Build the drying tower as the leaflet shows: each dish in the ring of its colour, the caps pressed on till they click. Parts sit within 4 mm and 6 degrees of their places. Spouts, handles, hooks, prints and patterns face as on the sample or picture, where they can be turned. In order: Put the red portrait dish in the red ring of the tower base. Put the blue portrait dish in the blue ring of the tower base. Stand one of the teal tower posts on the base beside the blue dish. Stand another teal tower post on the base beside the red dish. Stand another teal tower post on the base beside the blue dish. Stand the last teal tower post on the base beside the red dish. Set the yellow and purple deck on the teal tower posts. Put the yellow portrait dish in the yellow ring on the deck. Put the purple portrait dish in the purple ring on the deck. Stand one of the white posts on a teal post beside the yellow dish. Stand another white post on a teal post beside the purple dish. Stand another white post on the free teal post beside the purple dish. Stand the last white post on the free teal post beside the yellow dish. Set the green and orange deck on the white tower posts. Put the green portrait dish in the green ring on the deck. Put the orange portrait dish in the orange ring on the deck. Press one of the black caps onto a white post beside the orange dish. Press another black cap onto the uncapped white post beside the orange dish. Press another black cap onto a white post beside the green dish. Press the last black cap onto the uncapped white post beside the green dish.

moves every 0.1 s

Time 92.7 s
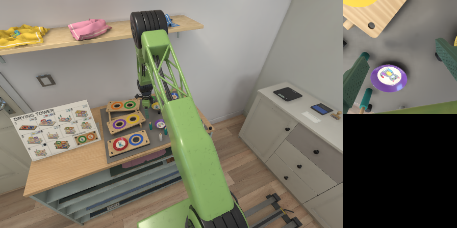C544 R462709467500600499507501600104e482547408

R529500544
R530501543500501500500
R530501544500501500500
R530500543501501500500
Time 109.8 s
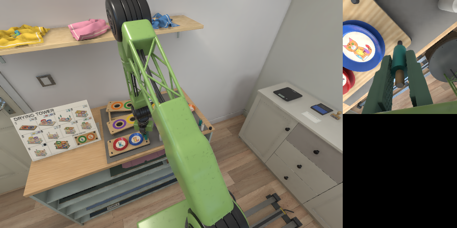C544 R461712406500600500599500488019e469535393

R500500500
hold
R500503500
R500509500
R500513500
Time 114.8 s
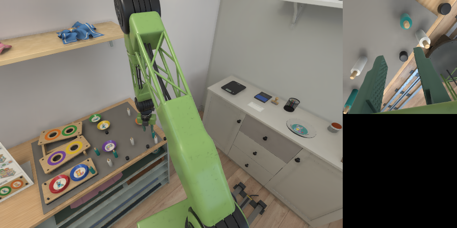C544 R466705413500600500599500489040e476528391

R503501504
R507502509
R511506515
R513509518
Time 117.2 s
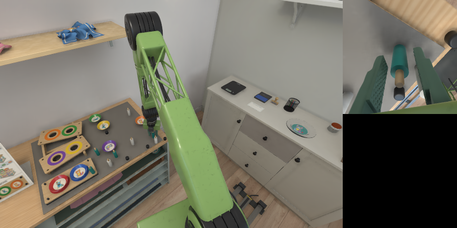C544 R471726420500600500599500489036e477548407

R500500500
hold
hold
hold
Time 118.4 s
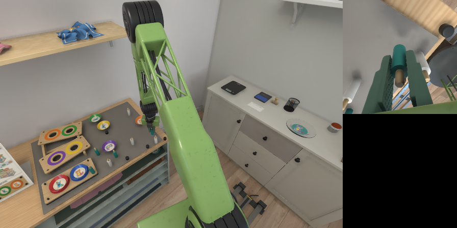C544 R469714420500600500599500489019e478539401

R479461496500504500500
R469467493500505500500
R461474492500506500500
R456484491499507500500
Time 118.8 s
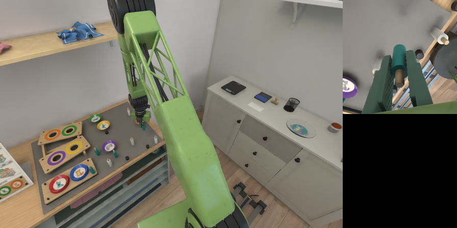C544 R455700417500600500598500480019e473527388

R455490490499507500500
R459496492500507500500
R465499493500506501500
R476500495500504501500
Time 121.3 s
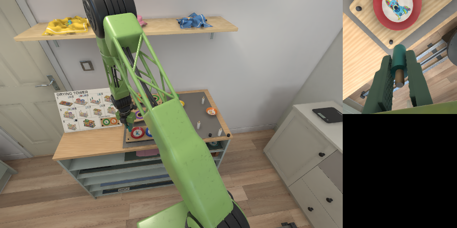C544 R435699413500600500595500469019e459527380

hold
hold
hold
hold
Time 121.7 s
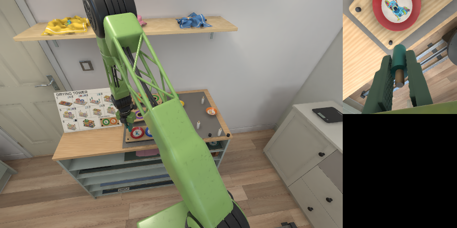C544 R435699413500600500595500469019e459527380

R496501499500501500500
R491503498500502500500
R486509498500503500500
R484516498500503500500
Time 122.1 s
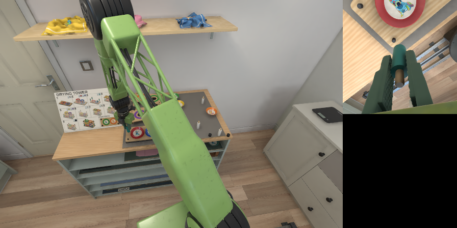C544 R431700412500600500594500467019e456529380

R488524498500503500500
R493528498
R497522499
R499513500
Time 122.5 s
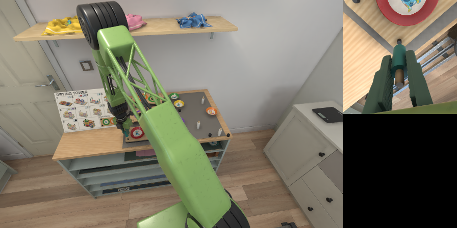C544 R428711411500600499593500464019e450538383

R500505500
hold
hold
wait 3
R501500501
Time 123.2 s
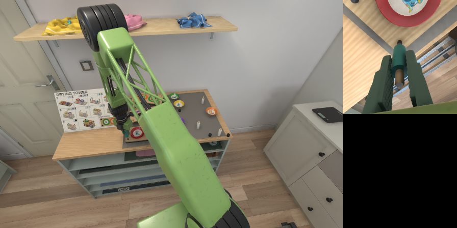C544 R428712411500600500593500464019e449539384

hold
hold
hold
R499506499
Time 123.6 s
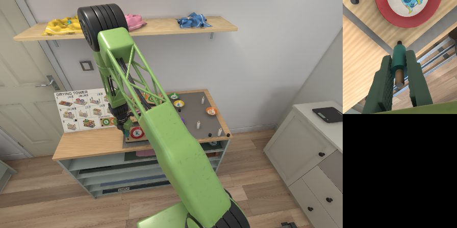C544 R428712412500600500593500464019e450539384

R499512498501501500500
R499514499
R500513500
R500513500
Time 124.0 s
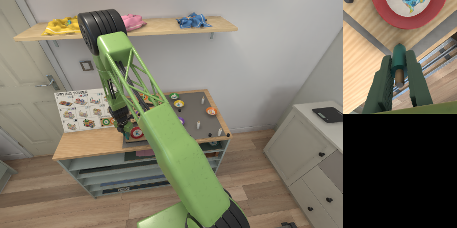C544 R428717411500600500593500463019e447544386

R500512500
R500511500
R500511500
R500509500
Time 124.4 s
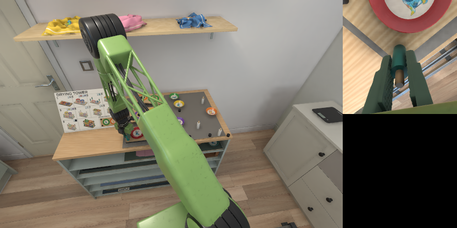C544 R428721411500600500593500463019e446546388

hold
hold
R500505499
R500502499500500500513
R500501499
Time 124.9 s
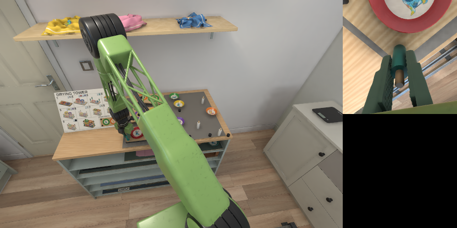C544 R428721411500600500593500463019e446546387

hold
hold
R500498500
R500493501
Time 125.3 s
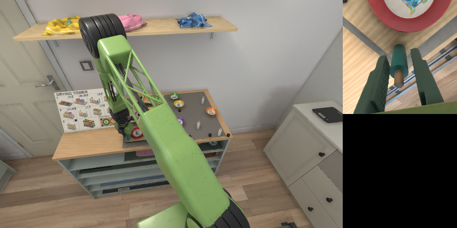C544 R428721411500600500593500463032e446546387

R500486501
R500475500
R501469500
R505472501
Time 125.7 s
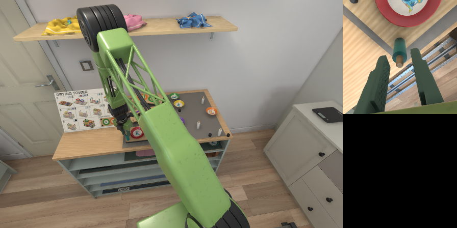C544 R428711411500600501593500463032e450538383

R512480503500500500508
R526486506
R540490508
R549493512
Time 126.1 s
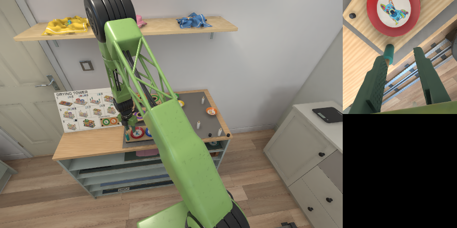C544 R439704414500600501593501463040e459531384

R553495512
R554497512
R553498512
R553499513
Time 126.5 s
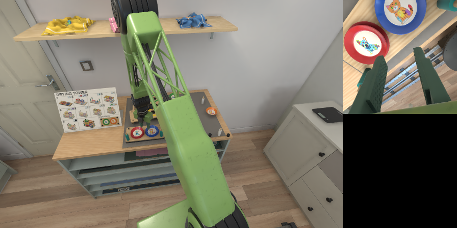C544 R460703418500600501593501463040e477528391

R553499513
R553498512
R553498512
R554499512
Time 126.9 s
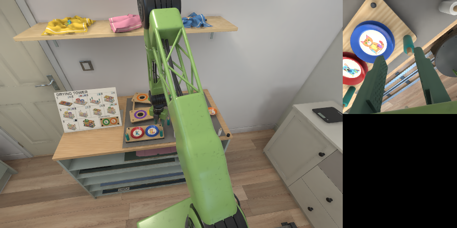C544 R486702425500600501593501463040e495526398

R554500513
R553502513
R552504512
R547510511
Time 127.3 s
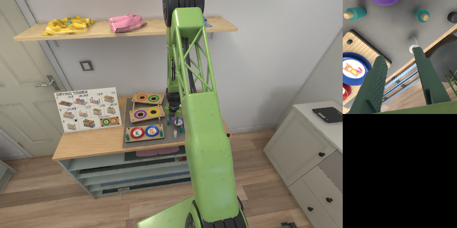C544 R510703430500600500593501463040e515527403

R540515509
R525516506
R511514502
R502508500
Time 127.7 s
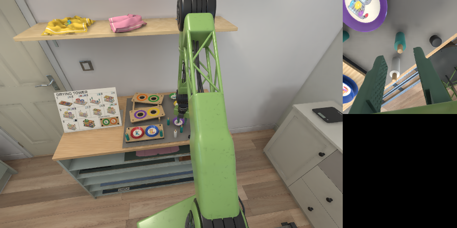C544 R522709433500600500593500463040e525533408

hold
hold
R500505500
R500511500
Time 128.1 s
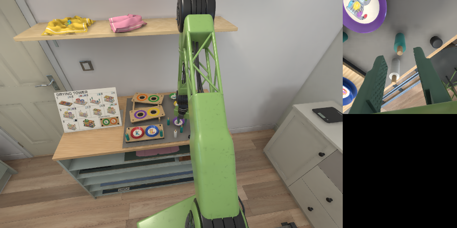C544 R522710433500600501593500463040e524534410

R500520500
R500527500
R500527500
R500523500
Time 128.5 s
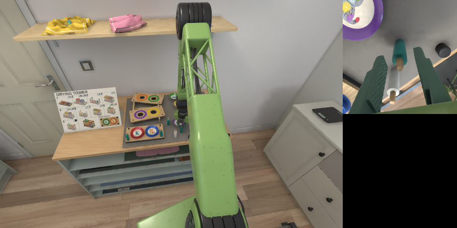C544 R522720433500600500593500463040e524543416

R500516500
R500511500
R500505500
R500502500
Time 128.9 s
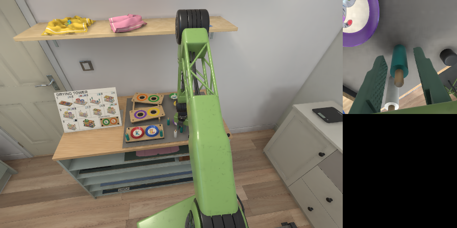C544 R522726433500600500593500463040e524548419

hold
R500500500500500500469
hold
hold
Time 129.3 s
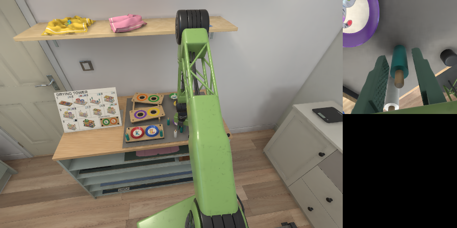C544 R522726433500600500593500463029e524548419

hold
hold
hold
hold
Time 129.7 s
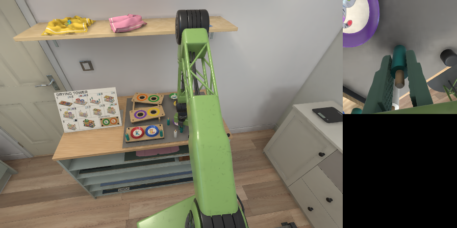C544 R522726433500600500593500463019e524548419

R500499500
R500497500
R500493500
R497488500
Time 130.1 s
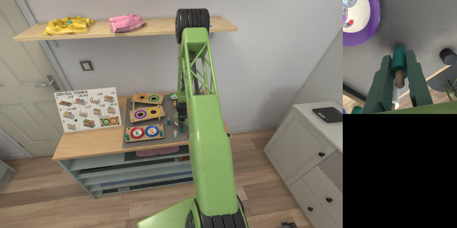C544 R522725433500600501593500463019e524547418

R487483503499502500500
R475480507499505500500
R463481510500507500500
R455484513500508500500
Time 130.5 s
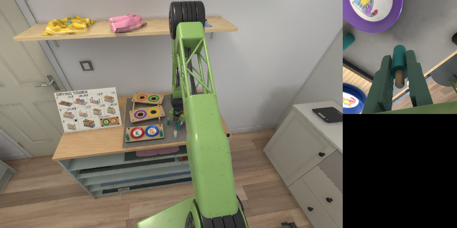C544 R512717436500600500590500457019e515540413

R451486514500509500500
R450488514500509500500
R453492512500508500500
R460496511500508500500
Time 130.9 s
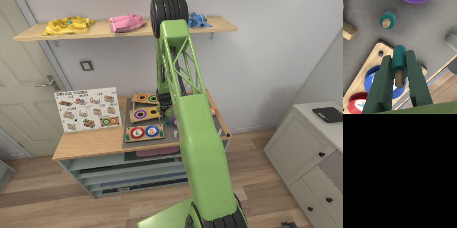C544 R490711442500600500584499446019e499538408

R473501508
R485505504500503501500
R494504502
hold
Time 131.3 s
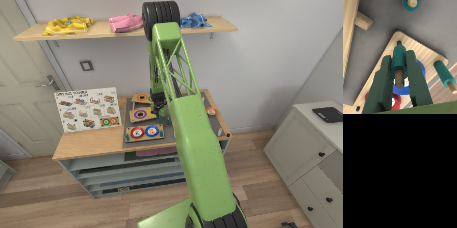C544 R482713444500600499580500441019e494540408

hold
hold
R500506500
R500512499
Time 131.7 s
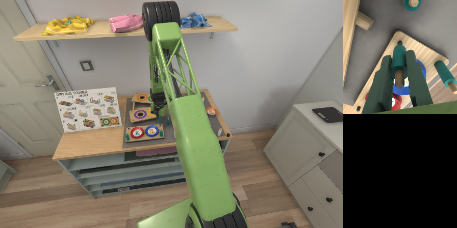C544 R482713444500600499580500441019e493541409

R500515500501500500500
R500514500
R500512500
R500512500
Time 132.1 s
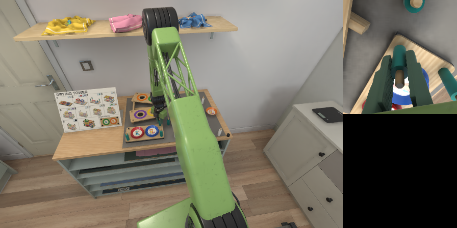C544 R482719444500600500581500441019e492546411

R500511500
R500511500
R500508500
hold
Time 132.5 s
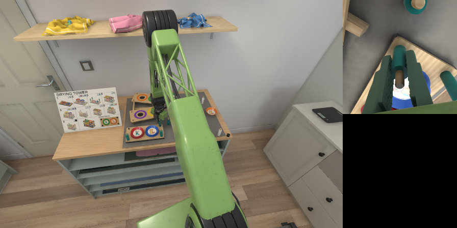C544 R482721444500600500580500441019e492548413

hold
R500505500
R500502500500500500513
R500501500
hold
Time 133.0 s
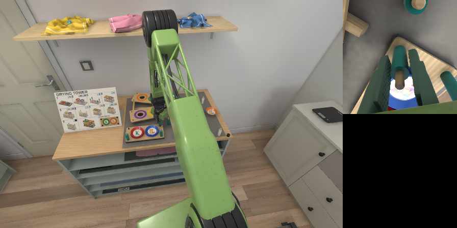C544 R482721444500600500580500441026e492548412

hold
R500498499
R500494500
R500487500
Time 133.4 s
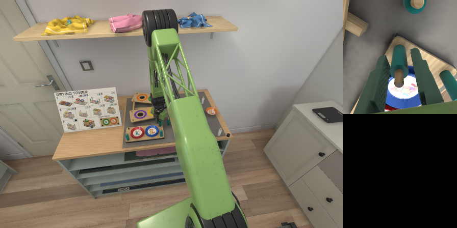C544 R482721444500600500580500441032e492546412

R500476500
R500467500
R503470501500501500500
R508478504500503500508
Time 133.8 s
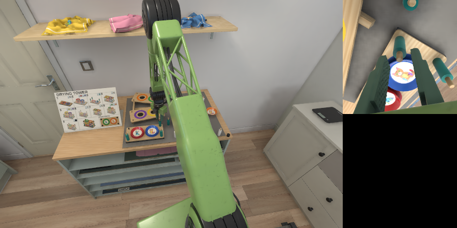C544 R483708444500600501580500440032e495537406

R517488509499508500500
R526495513499513500500
R529504515500514500500
R526509513500512500500
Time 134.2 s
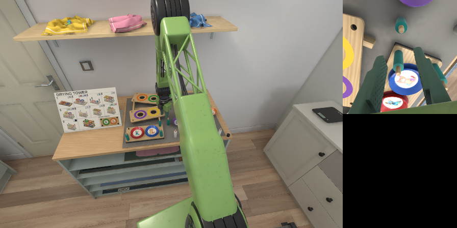C544 R492706449500600500569500428040e503535407

R518510508500508500500
R510510505500505500500
R503506502
hold
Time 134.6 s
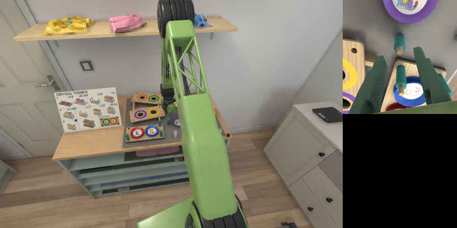C544 R498709452500600500562500422040e507539410

hold
R500505500
R500512500
R499521500
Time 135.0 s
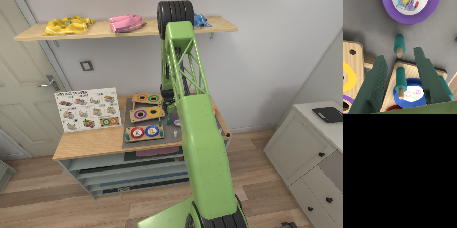C544 R498711452500600500563500422040e507541412

R499527500501500500500
R500527500
R500522500
R500516500
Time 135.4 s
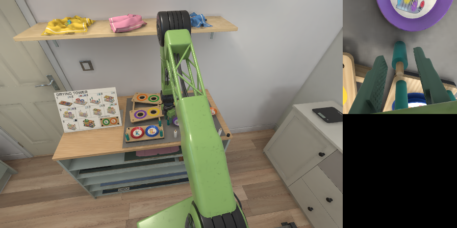C544 R498723452500600500563500422040e505550417

R500512500
hold
hold
R500500500500500500469
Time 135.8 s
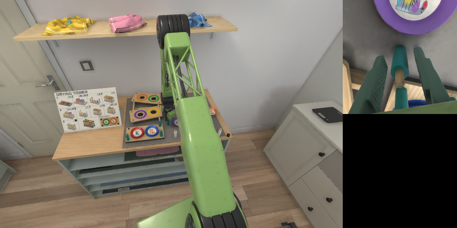C544 R498726452500600501563500422040e505552419

hold
hold
hold
hold
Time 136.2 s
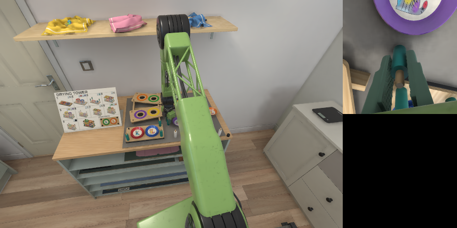C544 R498726452500600500563500422020e505552419

hold
hold
R500499500
R500497500
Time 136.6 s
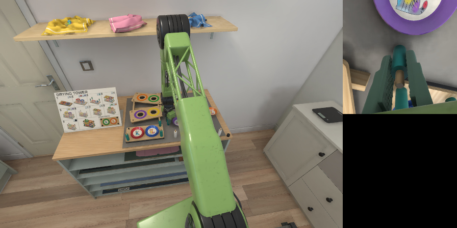C544 R498726452500600500563500422019e505552418

R500492500
R499485500500499500500
R496474500500495500500
R492465501500490500500
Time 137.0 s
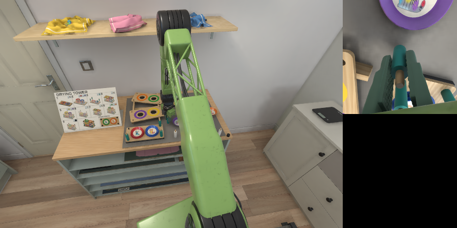C544 R497721452500600500564500423019e505546415

R480462503500486500500
R468466506500484500500
R456477508499483499500
R449488508499482500500
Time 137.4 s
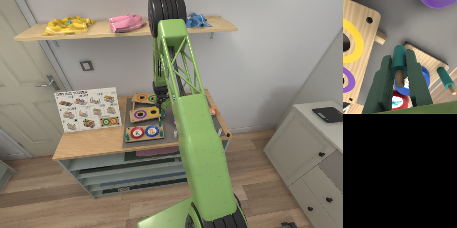C544 R483705454500600500581500442019e497537407

R446496505500482500500
R446499501501483500500
R445500495500483500500
R447501488500482501500
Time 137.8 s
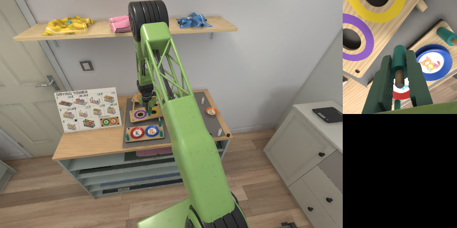C544 R459704454501600500594499466019e481539402

R449500482500482501500
R451500476500482500500
R453503472500482500500
R456506471500483500500
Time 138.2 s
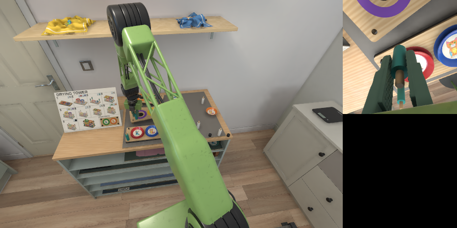C544 R437704444500600500600500494019e465540395

R464512475500485500500
R472518481500487501500
R484517489499491501500
R494513496499495500500
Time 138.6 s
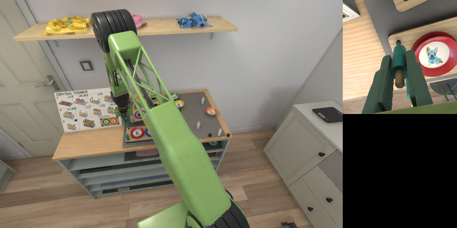C544 R425711436500600500599500513019e454545392

R499507499500498500500
hold
hold
hold
